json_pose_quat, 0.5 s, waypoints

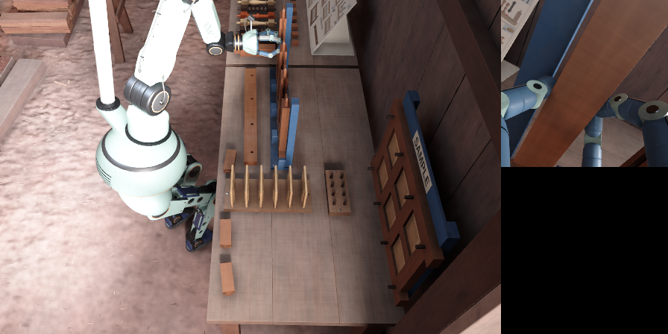R 515 -61 210, 80 -60 -1, -60 -80 0, 31, tips 0 -38 146, 6 15 140, -7 15 140. Base. Camera -452 -1055 1289, 37 45 -81, 77 -63 0
{"arm": {"position": [0.515, -0.061, 0.210], "rotation": [0.223, 0.674, -0.224, 0.668], "gripper": 0.031, "thumb": [0.000, -0.038, 0.146], "index": [0.006, 0.015, 0.140], "middle": [-0.007, 0.015, 0.140]}, "base": [0.000, 0.000, 0.000]}

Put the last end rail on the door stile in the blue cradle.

{"arm": {"position": [0.517, -0.059, 0.188], "rotation": [0.223, 0.675, -0.225, 0.667], "gripper": 0.016, "thumb": [0.000, -0.002, 0.131], "index": [-0.001, -0.011, 0.128], "middle": [0.002, -0.009, 0.127]}}
